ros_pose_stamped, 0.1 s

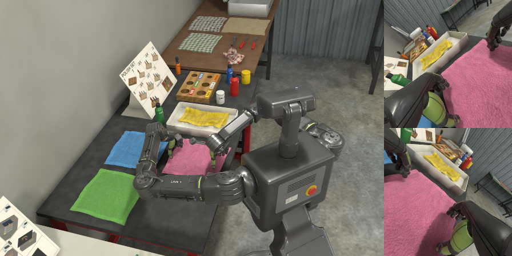R 402 84 34, 4 4 -100, 76 -65 1, 72, tips 15 3 125, 21 90 126, 4 90 125, -13 91 121, -27 91 108. L 551 220 36, -4 -3 -100, -60 80 0, 72, tips 15 -3 124, 21 -90 126, 4 -90 125, -13 -90 122, -28 -91 109. Base. Camera -713 666 1206, 73 -31 -61, -44 -90 -6
right_pose: {position: {x: 0.4019, y: 0.0838, z: 0.0343}, orientation: {x: -0.909, y: -0.417, z: -0.025, w: 0.008}}
right_gripper: {position: 0.0722}
right_thumb: {thumb_x: 0.0150, thumb_y: 0.0031, thumb_z: 0.1246}
right_index: {index_x: 0.0210, index_y: 0.0903, index_z: 0.1258}
right_middle: {middle_x: 0.0040, middle_y: 0.0903, middle_z: 0.1254}
right_ring: {ring_x: -0.0129, ring_y: 0.0912, ring_z: 0.1215}
right_little: {little_x: -0.0271, little_y: 0.0915, little_z: 0.1084}
left_pose: {position: {x: 0.5509, y: 0.2202, z: 0.0365}, orientation: {x: 0.315, y: -0.949, z: 0.010, w: 0.023}}
left_gripper: {position: 0.0718}
left_thumb: {thumb_x: 0.0147, thumb_y: -0.0034, thumb_z: 0.1245}
left_index: {index_x: 0.0209, index_y: -0.0900, index_z: 0.1255}
left_middle: {middle_x: 0.0040, middle_y: -0.0905, middle_z: 0.1251}
left_ring: {ring_x: -0.0127, ring_y: -0.0905, ring_z: 0.1217}
left_little: {little_x: -0.0276, little_y: -0.0909, little_z: 0.1086}
base: {forward: 0.0000, left: 0.0000, turn_left: 0.000}

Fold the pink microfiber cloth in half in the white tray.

right_pose: {position: {x: 0.4017, y: 0.0839, z: 0.0242}, orientation: {x: -0.908, y: -0.417, z: -0.025, w: 0.008}}
right_thumb: {thumb_x: 0.0151, thumb_y: 0.0036, thumb_z: 0.1246}
right_index: {index_x: 0.0214, index_y: 0.0908, index_z: 0.1260}
right_middle: {middle_x: 0.0041, middle_y: 0.0904, middle_z: 0.1255}
right_ring: {ring_x: -0.0128, ring_y: 0.0914, ring_z: 0.1215}
right_little: {little_x: -0.0272, little_y: 0.0922, little_z: 0.1084}
left_pose: {position: {x: 0.5508, y: 0.2203, z: 0.0261}, orientation: {x: 0.315, y: -0.949, z: 0.009, w: 0.022}}
left_gripper: {position: 0.0717}
left_thumb: {thumb_x: 0.0148, thumb_y: -0.0037, thumb_z: 0.1244}
left_index: {index_x: 0.0209, index_y: -0.0902, index_z: 0.1255}
left_middle: {middle_x: 0.0044, middle_y: -0.0907, middle_z: 0.1257}
left_ring: {ring_x: -0.0127, ring_y: -0.0907, ring_z: 0.1217}
left_little: {little_x: -0.0276, little_y: -0.0918, little_z: 0.1085}
